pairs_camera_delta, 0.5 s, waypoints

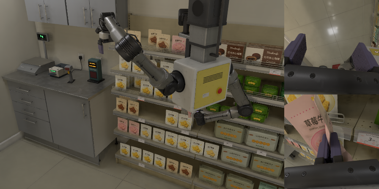R 433 132 2192, -3 -33 94, 100 -3 3, 3. L -187 -258 1544, 1 90 43, 83 -24 50, 94. Base. Camera 1342, -1 -90 -43

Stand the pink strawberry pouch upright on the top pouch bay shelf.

R: position x=-109 y=-167 z=-17 rotation rx=+0.3 ry=-0.1 rz=+0.1 grip=-3 | L: position x=+0 y=+0 z=+0 | base forward=+0 left=+0 turn_left=+0.0
